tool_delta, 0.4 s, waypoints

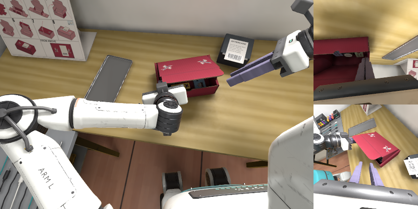R 196 434 259, -61 79 3, 53 38 76, 28. L -23 544 313, -8 67 74, -98 7 -17, 2. Base. Camera 643, -7 92 39, 100 8 0

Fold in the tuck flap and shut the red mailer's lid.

R537446548559467465500 L500501501500500500498 B500500500
